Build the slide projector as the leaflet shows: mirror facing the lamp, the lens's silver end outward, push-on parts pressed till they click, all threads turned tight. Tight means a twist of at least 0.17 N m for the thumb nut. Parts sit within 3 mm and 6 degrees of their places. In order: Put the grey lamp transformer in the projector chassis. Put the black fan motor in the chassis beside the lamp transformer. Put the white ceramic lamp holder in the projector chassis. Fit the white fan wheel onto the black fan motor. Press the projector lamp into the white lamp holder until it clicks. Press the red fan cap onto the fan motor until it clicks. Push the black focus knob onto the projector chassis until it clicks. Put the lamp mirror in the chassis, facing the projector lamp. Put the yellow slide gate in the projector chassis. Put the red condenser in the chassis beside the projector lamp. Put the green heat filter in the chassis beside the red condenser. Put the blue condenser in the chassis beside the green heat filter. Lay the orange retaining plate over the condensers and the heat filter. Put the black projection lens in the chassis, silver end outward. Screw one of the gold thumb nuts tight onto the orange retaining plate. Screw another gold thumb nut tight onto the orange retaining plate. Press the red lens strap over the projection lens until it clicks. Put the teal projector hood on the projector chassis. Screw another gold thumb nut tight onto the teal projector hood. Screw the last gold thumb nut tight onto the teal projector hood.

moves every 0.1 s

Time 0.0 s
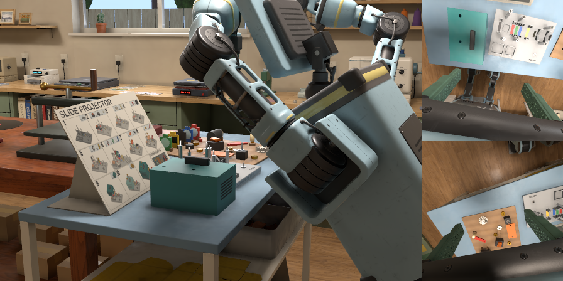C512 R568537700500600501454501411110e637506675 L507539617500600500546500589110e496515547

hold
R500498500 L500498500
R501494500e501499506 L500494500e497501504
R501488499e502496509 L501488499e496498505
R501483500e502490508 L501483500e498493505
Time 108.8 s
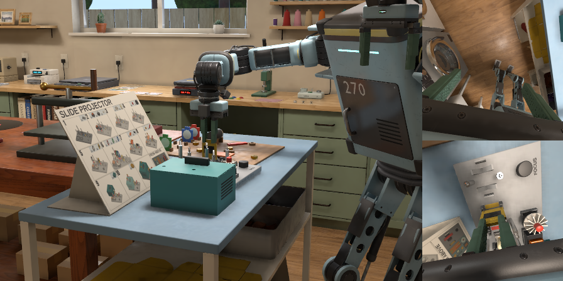C512 R495591661500600500590500457021e521532734 L593522544500600500444500583110e655499508

hold
R499504500
R499508501
R500509501
R500509500
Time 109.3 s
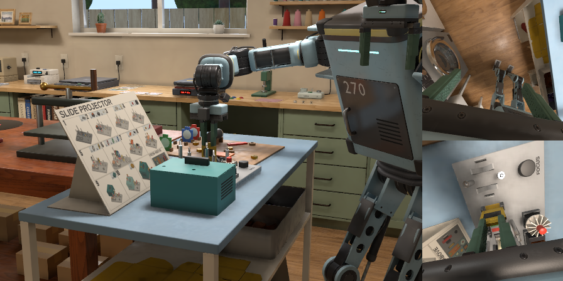C512 R495594661500600500590500457021e521533734 L593522544500600500444500583110e655499508

R500511500
R500513500
R500512500500500501500
R500509500
R500505500
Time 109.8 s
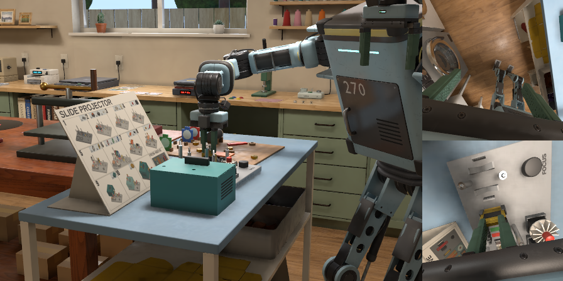C512 R495600661499600500590501457021e521536734 L593522544500600500444500583110e655499508

hold
hold
R500500500500500500518
hold
hold
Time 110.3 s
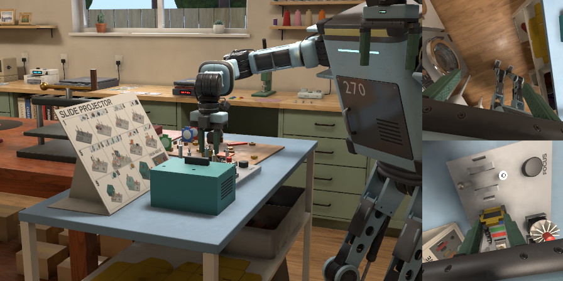C512 R495600661499600500590501457039e521536734 L593522544500600500444500583110e655499508

hold
R500495501
R499487502
R498481511e502488509
R497481525
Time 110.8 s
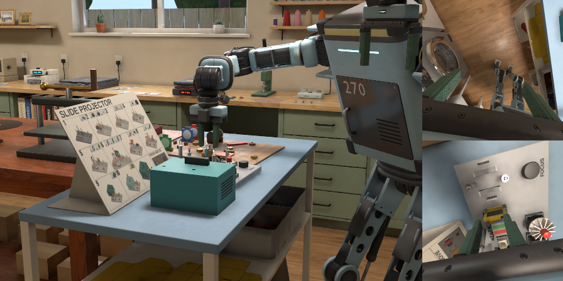C512 R494594665499600500590501457039e522534735 L593522544500600500444500583110e655499508

R495485538
R494491547
R494496552500501499500
R494500553
R493502552
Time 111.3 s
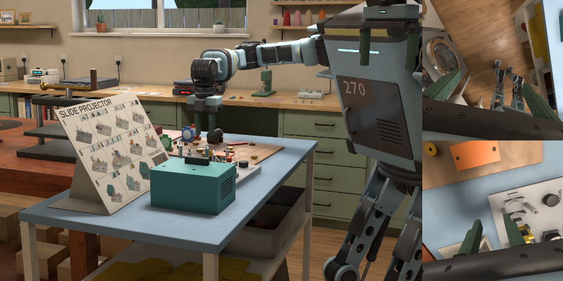C512 R491591691500600500590500456039e532529753 L593522544500600500444500583110e655499508

R493502552
R493502553
R493502553
R493502552500501500500
R493502552
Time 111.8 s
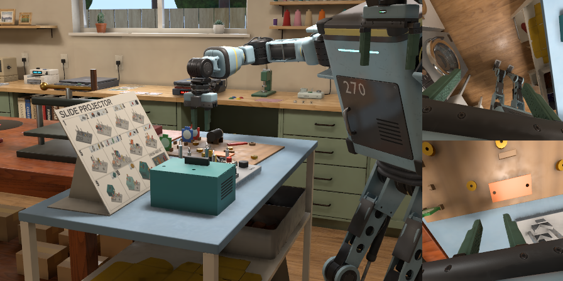C512 R487592719500600500590500456039e544526767 L593522544500600500444500583110e655499508

R493502553
R493503553
R493502552
R493502552500501501500
R493502552
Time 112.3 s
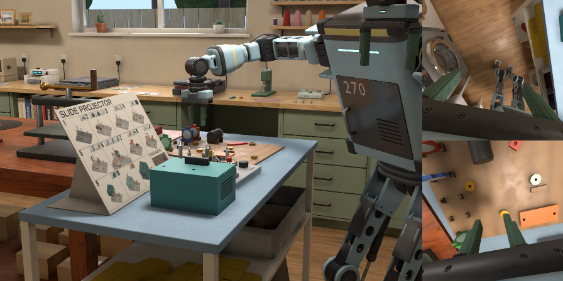C512 R483593747500600500589500455039e553522773 L593522544500600500444500583110e655499508

R493502552
R492502553
R492502552
R493502551
R494502548
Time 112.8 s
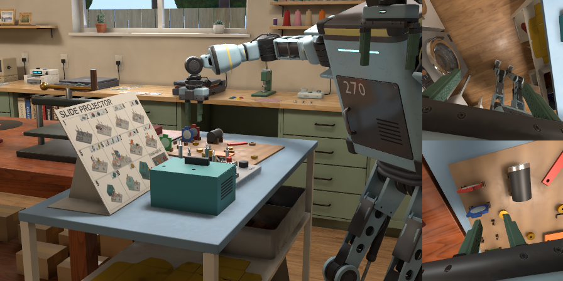C512 R479594775500600500589500455039e554522774 L593522544500600500444500583110e655499508

R495502541
R496502531
R497501519
hold
hold
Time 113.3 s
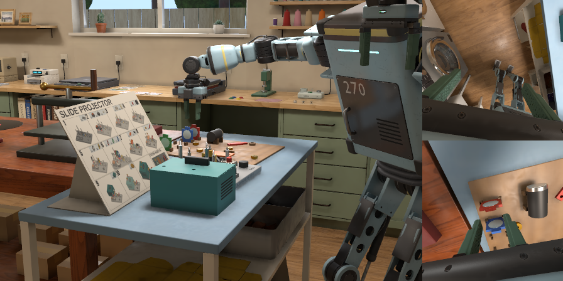C512 R477595787500600500589500455039e551524772 L593522544500600500444500583110e655499508

R500500500500501500500
hold
hold
R502508505501500500500
R505516510
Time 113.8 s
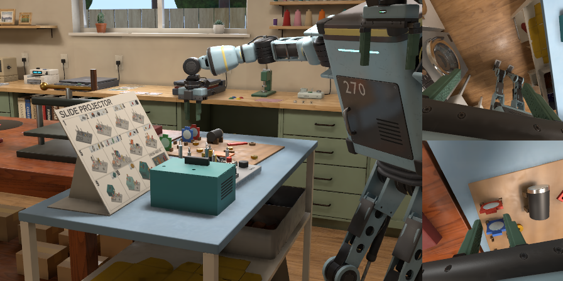C512 R477596787500600500589500454039e551524772 L593522544500600500444500583110e655498508

R504520508
R501519503
R500512500
hold
R500500501
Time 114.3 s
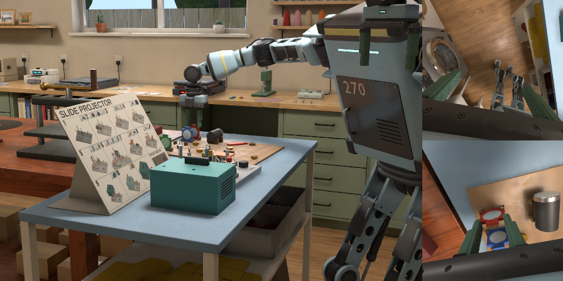C512 R478603790500600501589500454039e550526771 L593522544500600500444500583110e655499508

hold
hold
R500500500500500501461
hold
hold
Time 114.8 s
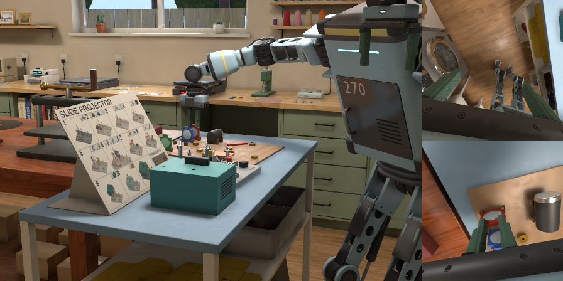C512 R478603790499600501589501454022e551526772 L593522544500600500444500583110e655498508

R500500499
R500499499
R500492500
R500483500
R500475498
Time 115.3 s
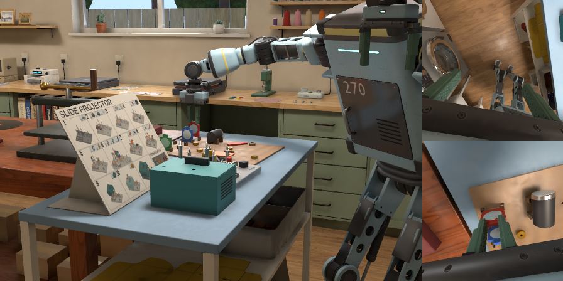C512 R478598790499600501589501454021e551525772 L593522544500600500444500583110e655499508

R500470495
R501465485
R502463473500499499500
R502466463
R502473455
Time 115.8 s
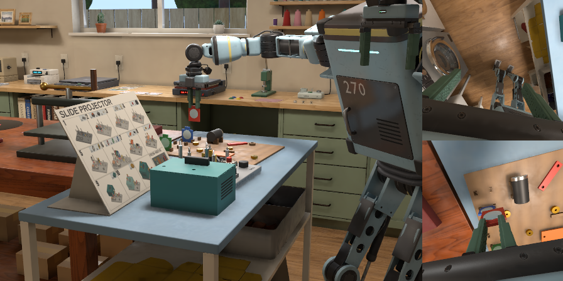C512 R479581777499600501589501455021e556520775 L593522544500600500444500583110e655498508

R503480451
R503485449
R503489448
R502491447
R502494446
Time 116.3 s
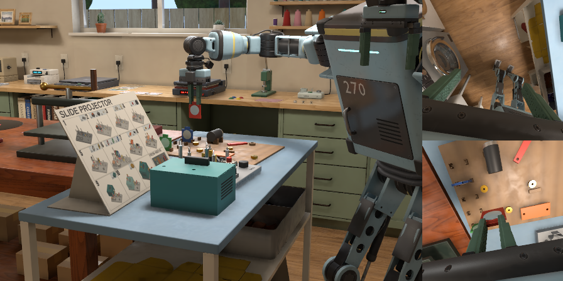C512 R481574749499600501589501455021e555520774 L593522544500600500444500583110e655498508

R503495447500499499500
R503496447
R502496447
R503497446e478504484
R503496447e478504482
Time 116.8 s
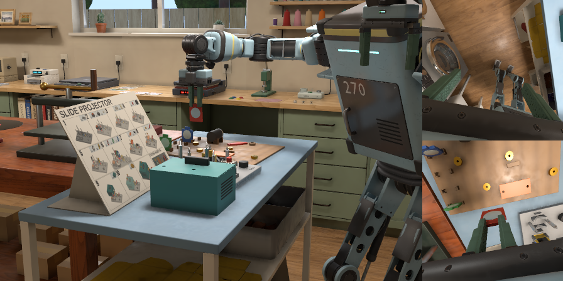C512 R483572720500600501589501455021e545523767 L593523544500600500444500583110e655499508

R502495447e476506479
R503497447499499500500
R503498447
R502495447
R502496447
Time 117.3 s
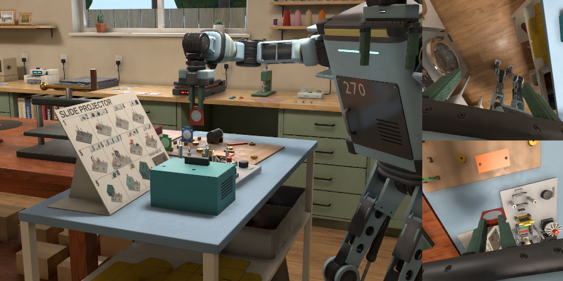C512 R484569691499600500590501456021e532527754 L593522544500600500444500583110e655499508

R503496447
R503497447
R502498447e479501460
R502502447500499500500
R503507448
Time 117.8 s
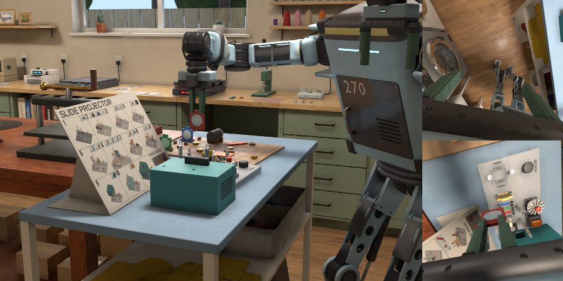C512 R486569663500600500590500457021e520529733 L593522544500600500444500583110e655498508

R503519452
R502528458499500500500
R501537470
R501540481
R501534490
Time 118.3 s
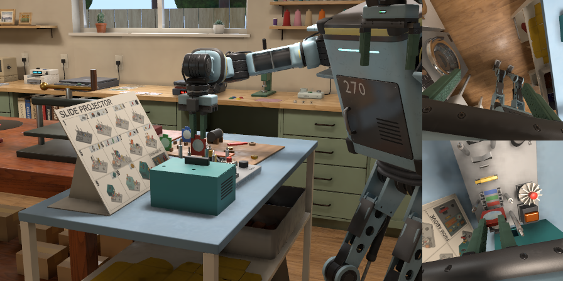C512 R487584646500600500590500457021e517537717 L593522544500600500444500583110e655498508

R500524496e501507498
R500513500
hold
R500500500
hold
R500501500
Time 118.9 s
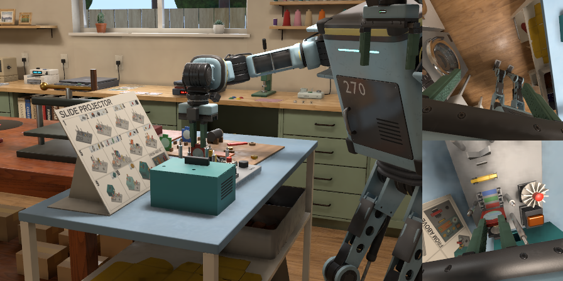C512 R487591645500600500590500457021e517539717 L593522544500600500444500583110e655498508

R501504500
R501507500501500501500
R501509500
R500509500
R499511500
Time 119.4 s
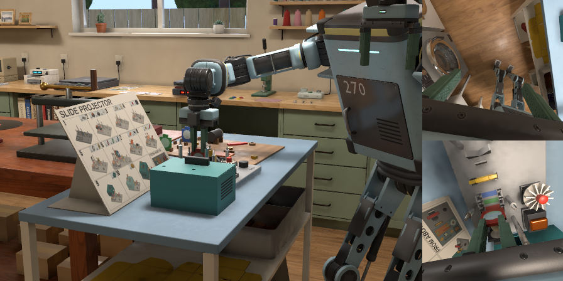C512 R487595645499600500590501457021e517541716 L593522544500600500444500583110e655498508

R500513500
R500512500
R500510500
hold
hold
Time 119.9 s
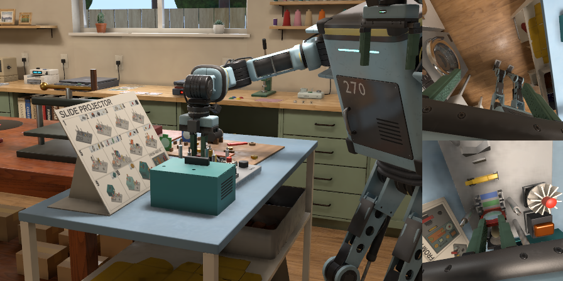C512 R487600645499600500590501457021e518543716 L593522544500600500444500583110e655498508

hold
R500501500500500500518
hold
hold
hold
R500495500
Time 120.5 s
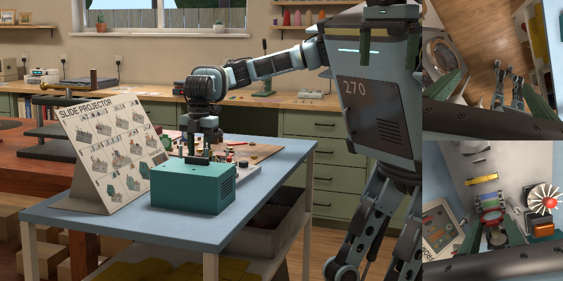C512 R487600645499600500590501457039e518543716 L593522544500600500444500583110e655498508

R499486501
R497476506
R494469515
R490470527
R486476539
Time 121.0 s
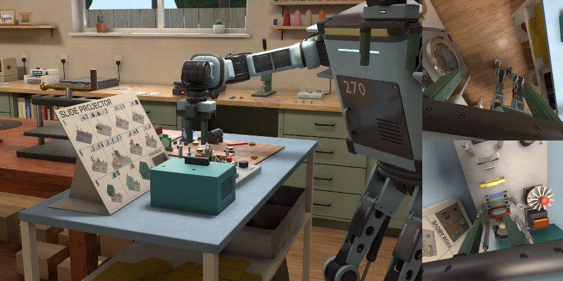C512 R485588651498600500590501457039e518538721 L593522544500600500444500583110e655498508

R484485547500501500500e507488534
R482493549e509489533
R481499550
R482502550500500499500
R482506550
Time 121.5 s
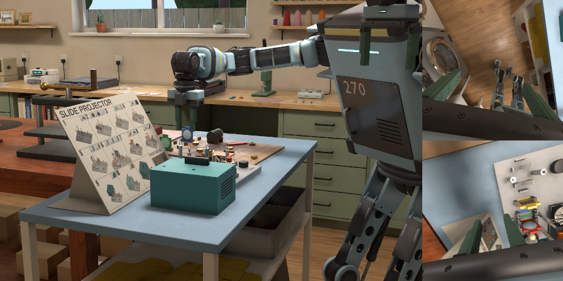C512 R475584677499600500590501456039e523534738 L593522544500600500444500583110e655499508

R481506549
R482508549500501500500
R482509549
R482509548
R482509548e508496512
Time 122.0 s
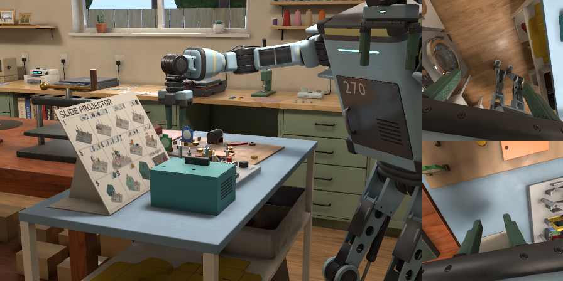C512 R465588704500600500590500455039e528533748 L593522544500600500444500583110e655499508

R481509549
R481509549
R483509548500501500500
R483508545
R485507538
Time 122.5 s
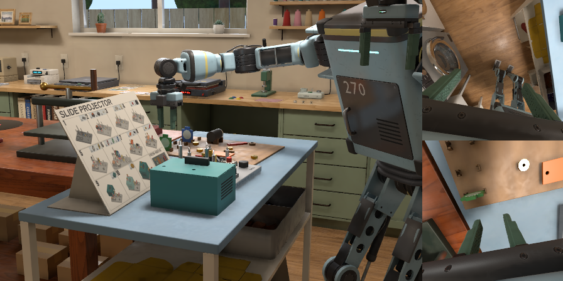C512 R455593730500600500589500455039e529533750 L593522544500600500444500583110e655499508

R489506528
R493503517
R497501507
hold
hold
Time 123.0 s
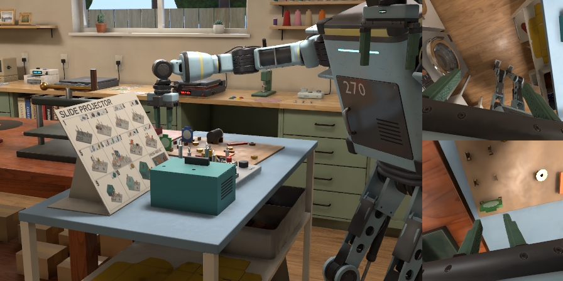C512 R452595738500600500589500455039e528533748 L593522544500600500444500583110e655499508

R503508505
R505516509501501501500
R504521507
R501519502
R500512500
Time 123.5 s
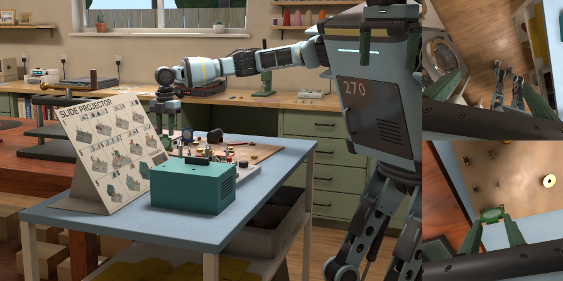C512 R453602741499600501589501454039e530536749 L593522544500600500444500583110e655499508

hold
hold
hold
R500500500500500500461
hold
hold
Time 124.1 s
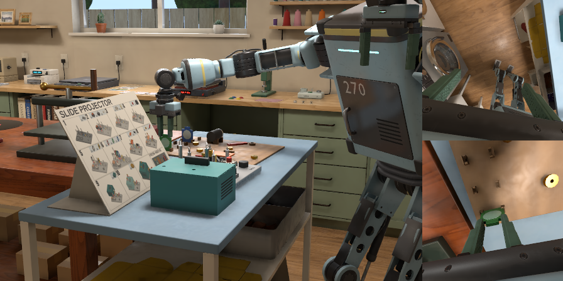C512 R453603740499600501589501454023e530536749 L593522544500600500444500583110e655499508

hold
hold
hold
R500495500
R500487500
R501480498
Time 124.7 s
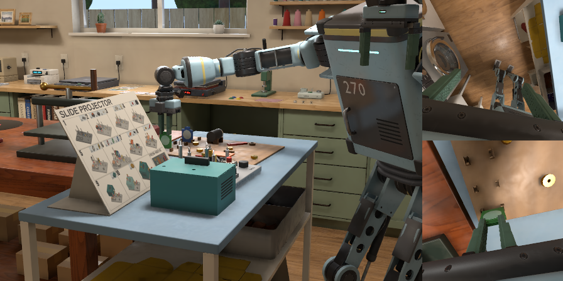C512 R453601740499600501589501454021e530536749 L593522544500600500444500583110e655499508

R502477495e502488506
R505475486
R510476473500499500500
R515478462
R517481456
